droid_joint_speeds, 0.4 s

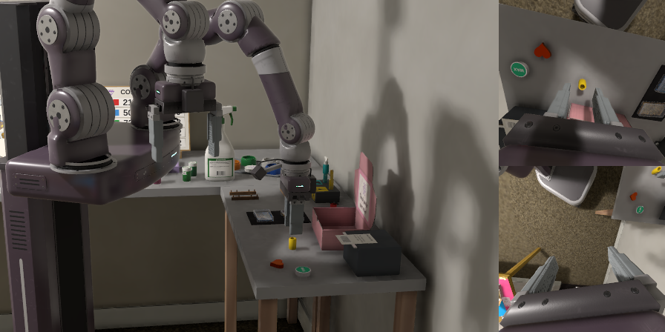R joints 19 -8 12 122 0 55 31, 309 -276 1006, -1 0 -100, 77 64 0, 94. L joints -19 35 30 87 -1 27 43, 445 54 764, 0 0 -100, -39 92 0, 43. Torso joints 624. Base. Camera 692 -1314 1288, -24 93 -27, 97 25 1

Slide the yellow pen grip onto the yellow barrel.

[0.00, 0.00, 0.00, 0.00, 0.00, 0.00, 0.00, 0.00, 0.00, 0.10, 0.03, -0.05, 0.00, -0.08, 0.00, 0.54, 0.000, 0.000, 0.000, 0.000]
